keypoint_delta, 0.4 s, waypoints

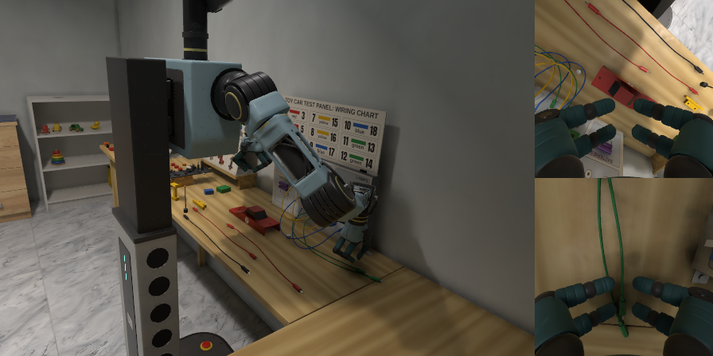R 283 570 953, -3 100 3, 75 0 66, 18, tips 19 -17 109, 19 17 109, -19 17 109, -19 -17 109. L -37 376 1188, 0 100 0, -95 0 33, 19, tips 19 18 109, 19 -17 109, -19 -17 109, -19 17 109. Base. Camera 593, 2 31 95, 100 -5 0

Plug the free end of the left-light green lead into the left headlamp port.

R495527510496499497503499503t500500500i500500500m500501500r500500499 L500500501496500500504500497t500500500i500500500m500500500r500500500 B500500500
